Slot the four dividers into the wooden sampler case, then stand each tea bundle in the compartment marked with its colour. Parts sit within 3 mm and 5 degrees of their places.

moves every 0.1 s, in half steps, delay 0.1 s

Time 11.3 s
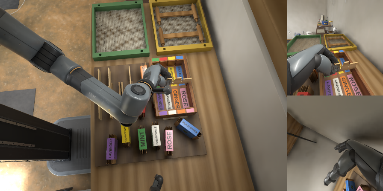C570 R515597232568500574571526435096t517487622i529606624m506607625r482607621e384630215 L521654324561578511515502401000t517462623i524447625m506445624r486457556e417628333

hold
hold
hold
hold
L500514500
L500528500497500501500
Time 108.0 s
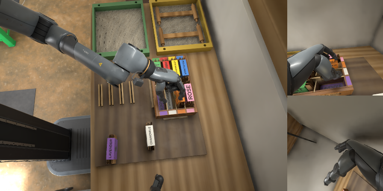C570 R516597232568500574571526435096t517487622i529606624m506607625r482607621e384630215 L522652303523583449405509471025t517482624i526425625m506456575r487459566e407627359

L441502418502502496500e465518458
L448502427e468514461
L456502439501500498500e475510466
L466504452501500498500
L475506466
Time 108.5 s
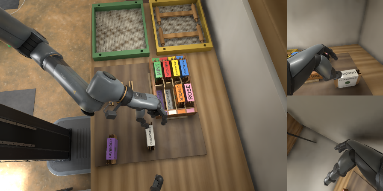C570 R515597232568500574571526435096t517487622i529606624m506607625r482607621e384630215 L506653281525583451405512472025t517482624i526425625m506456575r487459567e398631348

L483506478
L491504490
L499502497
hold
hold
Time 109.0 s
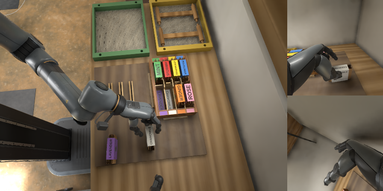C570 R515597232568500574571526435096t517487622i529606624m506607625r482607621e384630215 L502654275526583451405513472025t517482624i526425625m506456575r487459567e395632345

L499516502t500496500i500502500
L501530503t500490500i499508500
L502532501t500488500i499511500e501498507
L500526500t500495500i499510500e506498513
L500516500t500496500i499505500
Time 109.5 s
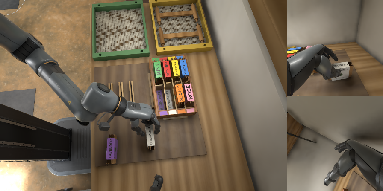C570 R515597232568500574571526435096t517487622i529606624m506607625r482607621e384630215 L503659275526583451405513472014t517474624i525432625m506456575r487459567e395632345

Lt500499499i500502499
L498502499t501494498i500505498m500500498r500500498
Lm500500497r500500497
Lt501496499i500504499m500500497
L502496501m500500497r500500497
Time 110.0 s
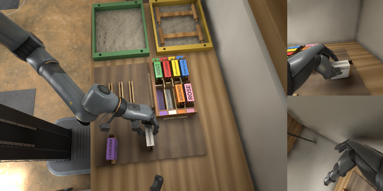C570 R515597232568500574571526435096t517487622i529606624m506607625r482607621e384630215 L502661275526583451405513472011t517472623i525434625m506456573r487459565e395632346

L502478501m500500497r500500497
L503452503t500496499m500500497
L510428519
L519418538499500502500
L537434569498500504500e537486543
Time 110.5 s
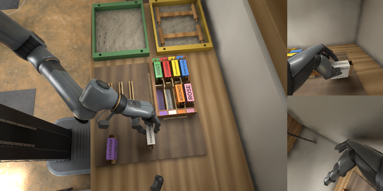C570 R515597232568500574571526435096t517487622i529606624m506607625r482607621e384630215 L504651277526583451405513472011t516473623i525434625m506456569r487459561e397631348

L551462592498500506500e536480556
L556482601e529478555
L552494595498498504500e525478551
L544500583
L538500567499498502500t502495499i500505499m500500499r500499499
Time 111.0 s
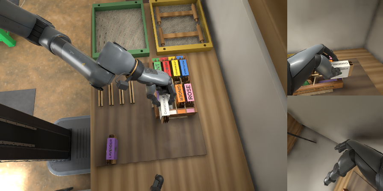C570 R516597232568500574571526435096t517487622i529606624m506607625r482607621e384630215 L516641300523583449405508471011t516472623i525434625m506456569r487459561e406626361

L530500553499500502500t502496499i500504499
L523500539
L513506522
L503508508
L499506502502498501500
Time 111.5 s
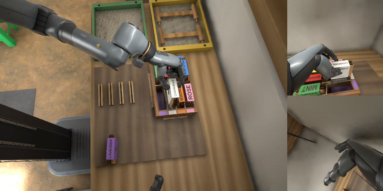C570 R516597232568500574571526435096t517487622i529606624m506607625r482607621e384630215 L524642314521583448404507471011t517473623i525434625m506456568r487458560e409623367

L498502499
L499500497500500500500
hold
hold
L500502500499502497500
